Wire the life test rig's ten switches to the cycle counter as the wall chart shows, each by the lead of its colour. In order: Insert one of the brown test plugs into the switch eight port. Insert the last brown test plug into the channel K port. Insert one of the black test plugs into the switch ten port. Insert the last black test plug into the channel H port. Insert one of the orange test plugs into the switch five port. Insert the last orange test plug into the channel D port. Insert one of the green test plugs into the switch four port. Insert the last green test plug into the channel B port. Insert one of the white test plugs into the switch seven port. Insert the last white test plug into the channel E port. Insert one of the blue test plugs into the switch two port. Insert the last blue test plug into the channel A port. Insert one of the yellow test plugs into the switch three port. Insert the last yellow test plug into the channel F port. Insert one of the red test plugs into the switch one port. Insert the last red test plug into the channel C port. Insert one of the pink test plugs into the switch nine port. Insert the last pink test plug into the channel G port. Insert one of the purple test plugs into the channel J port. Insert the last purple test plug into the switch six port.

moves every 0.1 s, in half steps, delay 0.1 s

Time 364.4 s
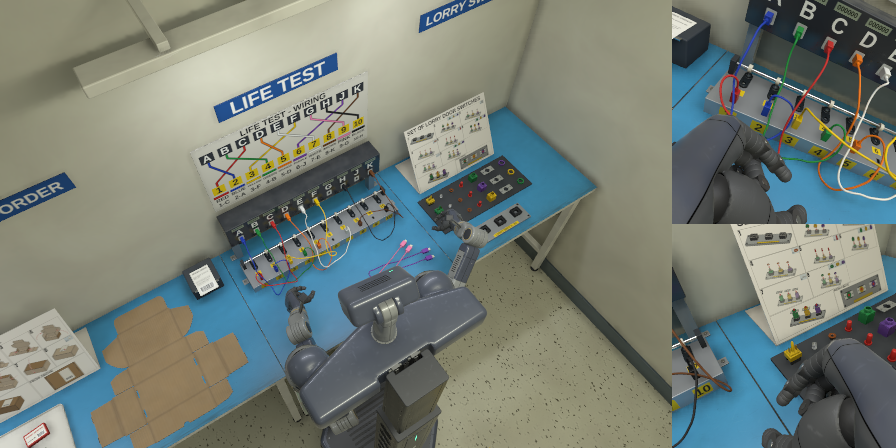C556 R579916523439576521532500595012t515528624i515566625m507543574r490540566l479539560e576926432 L457921456548561563584488447012t515472624i515434625m506457574r490460566l479461559e486927349

L528502460482510536500
L517502474489506520500
L506500491
L499500499500500500500
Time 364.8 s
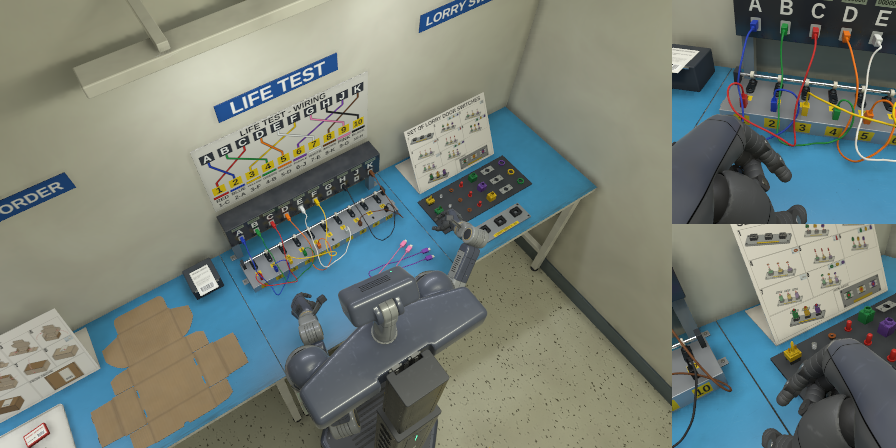C556 R579916523439576521532500595012t515528624i515566625m507543574r490540566l479539560e576926432 L462922449537577553582500443012t515472624i515434625m506457574r490460566l479461559e488925344

L499500499
hold
hold
B500496500
B500489500
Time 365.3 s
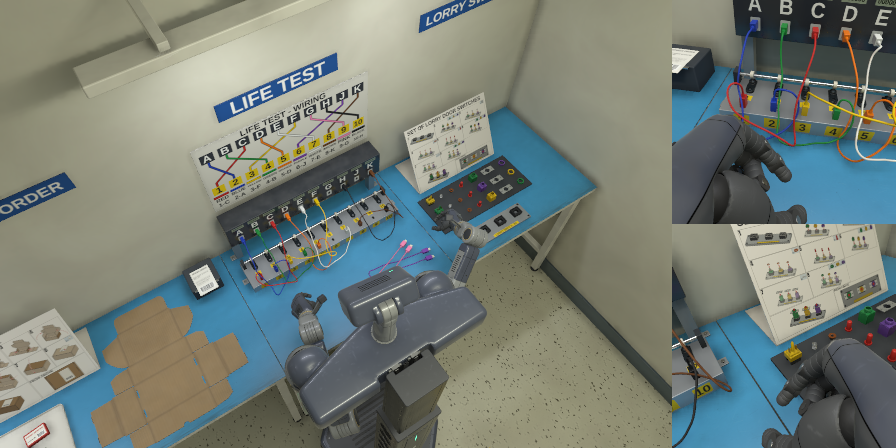C556 R579916523439576521532500595012t515528624i515566625m507543574r490540566l479539560e576926432 L462922449537577553582500443012t515472624i515434625m506457574r490460566l479461559e488925344

B500481500
B499473500
B499465500
B499459499
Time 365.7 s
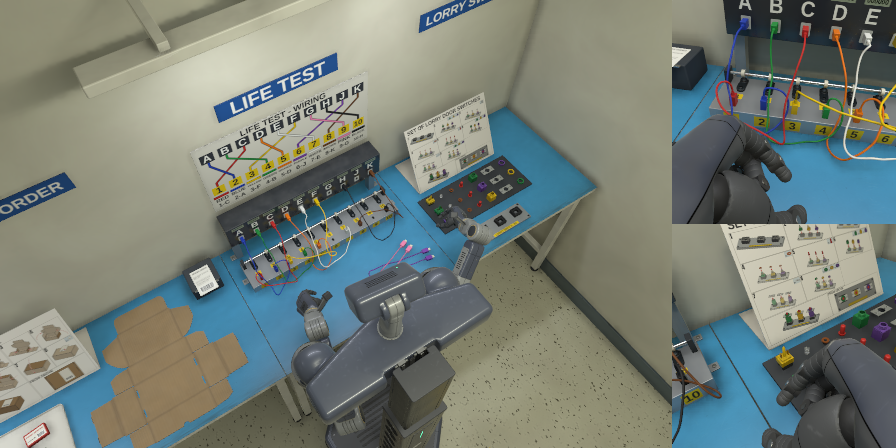C556 R585916527439577521532500595012t515528624i515566625m507543574r490540566l479539560e582926436 L468922453537576553582500443012t515472624i515434625m506457574r490460566l479461559e494925348

B499454499
B499449500
B499444500
B499441499
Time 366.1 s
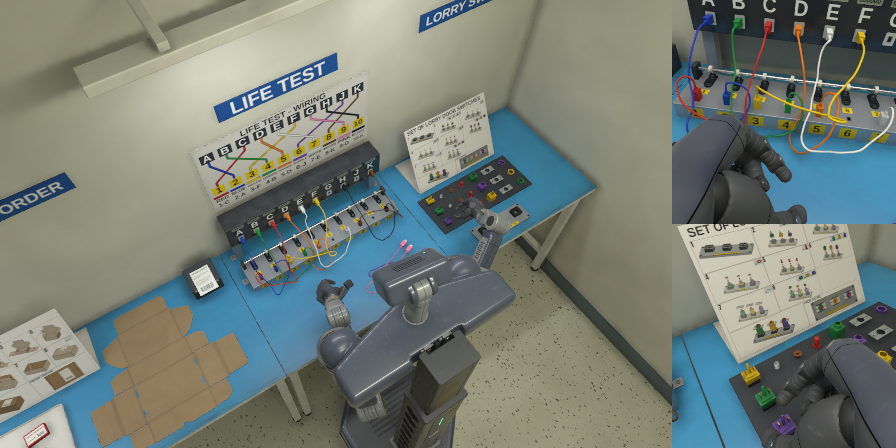C556 R603916537439576521532500595012t515528624i515566625m507543574r490540566l479539560e600926447 L486922464537576553582500443012t515472624i515434625m506457574r490460566l479461559e512925359

B499439499
B499437499
B499436499
B499437500
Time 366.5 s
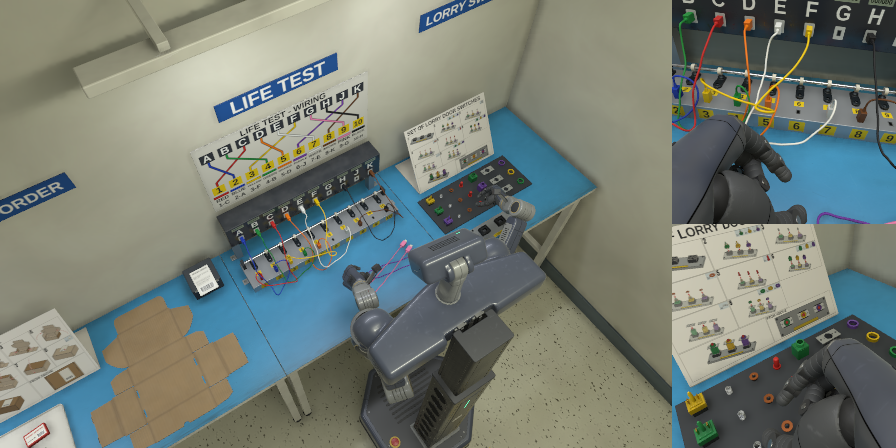C556 R627916551439576521533500595012t515528624i515566625m507543574r490540566l479539560e624926461 L510922478537576553582500442012t515472624i515434625m506457574r490460566l479461559e535925373

B499440500
B499442499
B499445499
B499450500
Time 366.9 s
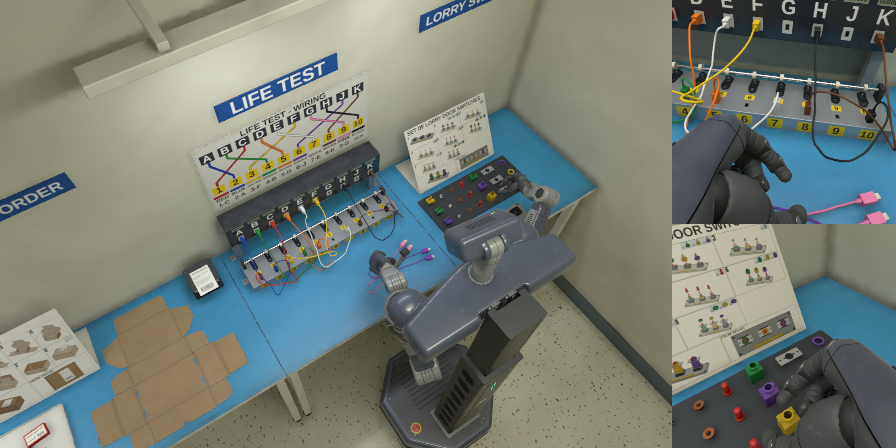C556 R651917565439576521533500594012t515528624i515566625m507543574r490540566l479539560e647926474 L534922492537577552582500442012t515472624i515434625m506457574r490460566l479461559e559925387

B499456500
B499461499
B499468499
B499475500
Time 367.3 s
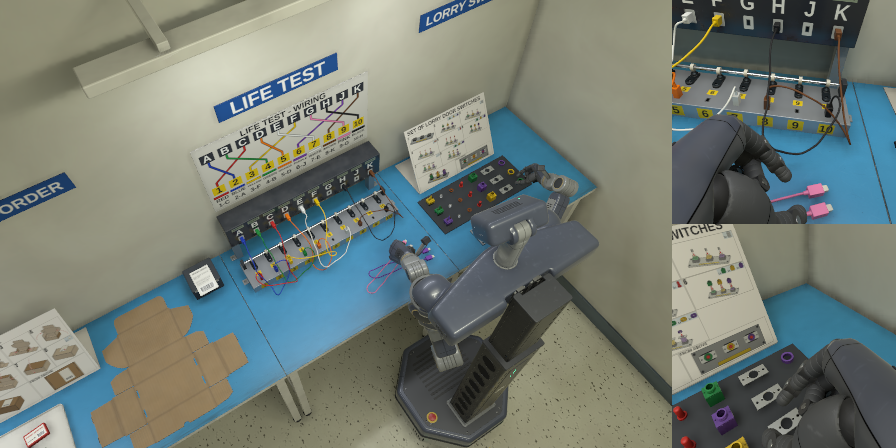C556 R669917575439576521533500594012t515528624i515566625m507543574r490540566l479539560e665926485 L552922503537577552582500442012t515472624i515434625m506457574r490460566l479461559e577925397

B500483500
B500491500
hold
hold
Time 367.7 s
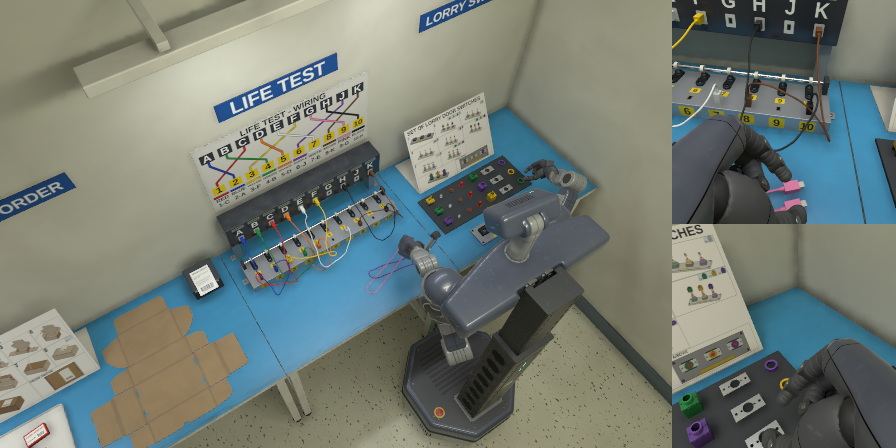C556 R676917579439576521533500594012t515528624i515566625m507543574r490540566l479539560e672926489 L559922507537577552582500442012t515472624i515434625m506457574r490460566l479461559e584925401

hold
hold
hold
L496520504
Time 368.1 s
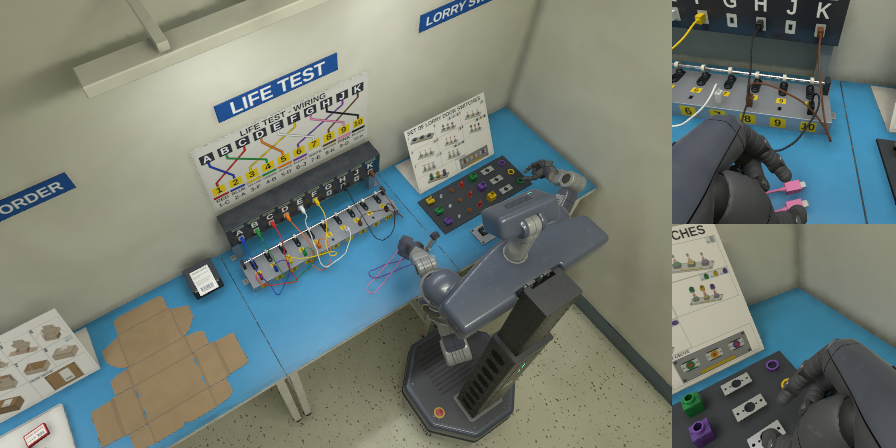C556 R676916579439576521533500594012t515528624i515566625m507543574r490540566l479539560e672926489 L558922506537576553582500442012t515472624i515434625m506457574r490460566l479461559e584925401

L489544509
L485566513
L483580517500498500500
L485578516
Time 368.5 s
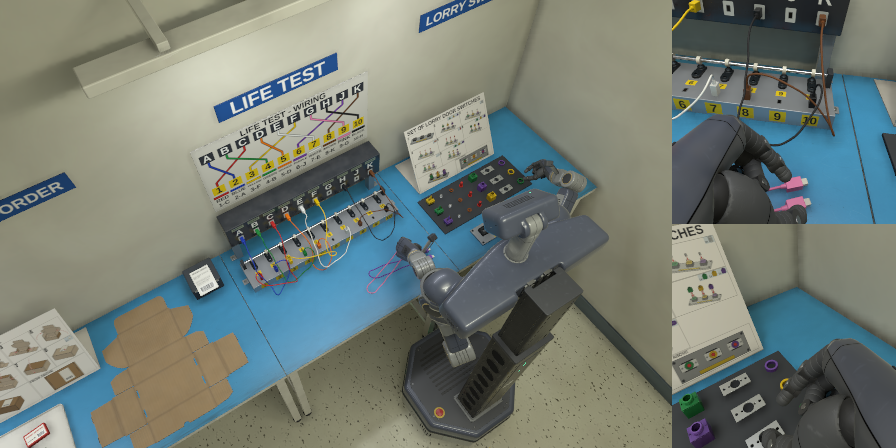C556 R676916579439576521533500594012t515528624i515566625m507543574r490540566l479539560e672926489 L556931509538577552581500442012t515472624i515434625m506457574r490460566l479461559e586924400

L486566511
L492550506
R499498496 L496534501
L500516497
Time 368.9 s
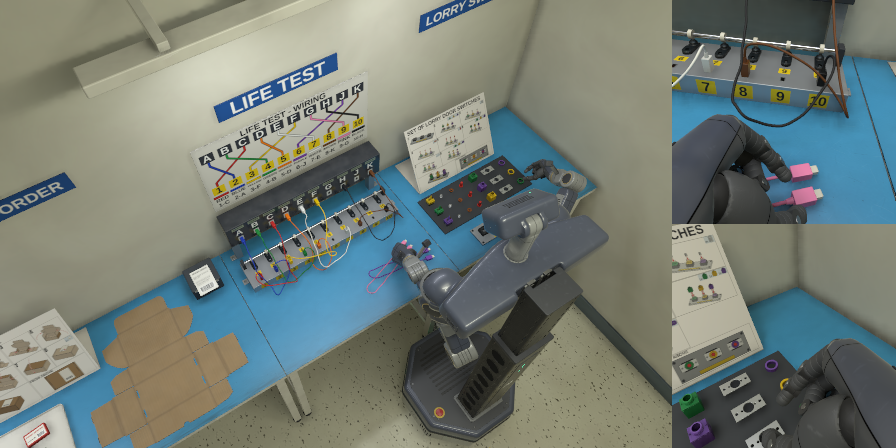C556 R676916579439576521533500594012t515528624i515566625m507543574r490540566l479539560e672926489 L554947512537577552582500442012t515472624i515434625m506457574r490460566l479461559e587924399

L499504496
hold
hold
L502504513500502500500
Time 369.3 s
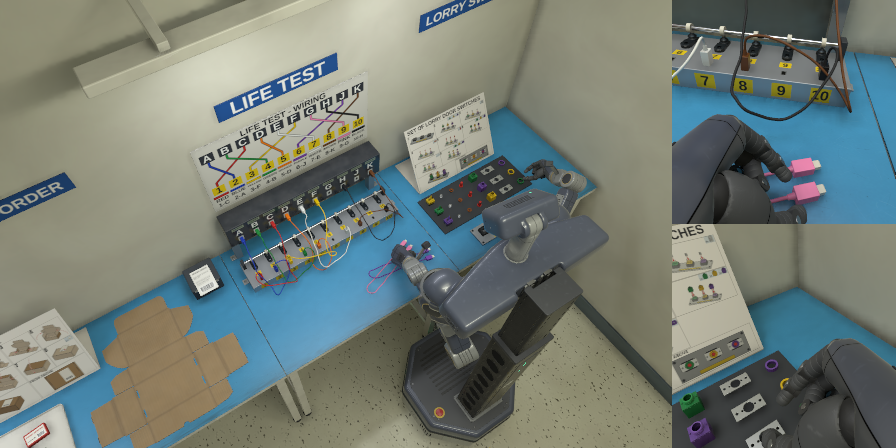C556 R676916579439576521533500594012t515528624i515566625m507543574r490540566l479539560e672926489 L554948512537577553582500443012t515472624i515434625m506457574r490460566l479461559e588924399

L505510527500506500500
L502518527
L500524520500502500500
L502524510
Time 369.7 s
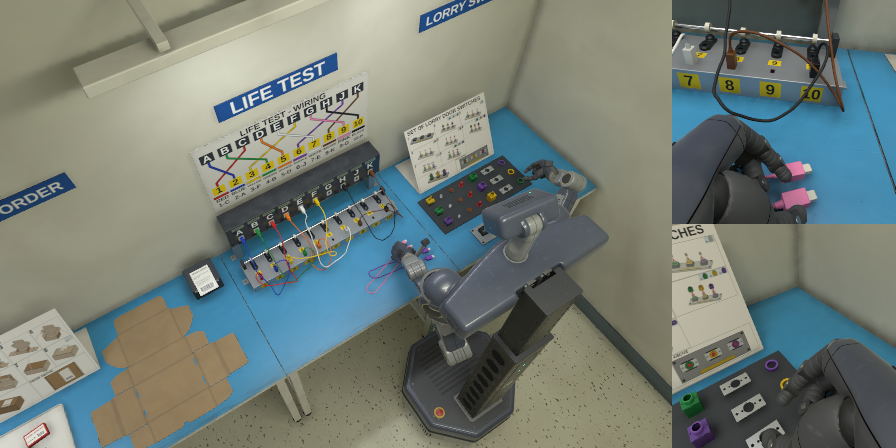C556 R676917579439576521533500594012t515528624i515566625m507543574r490540566l479539560e672926489 L554952517538577551580500440012t515472624i515434625m506457574r490460566l479461559e583926402

L503520500
L501516496
L499512496
L499506499
